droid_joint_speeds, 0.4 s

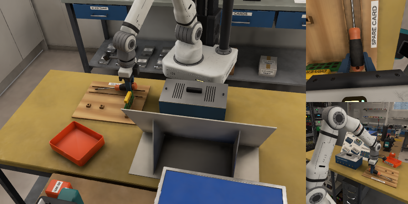R joints 8 16 112 -1 51 66, 519 -69 921, 1 -2 -100, -96 -29 -1, 32. Torso joints 399. Camera 1295 542 1712, -62 -40 -67, -49 87 -7

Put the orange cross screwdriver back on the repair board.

[0.00, 0.04, 0.04, 0.01, -0.08, 0.01, 0.58, 0.000]
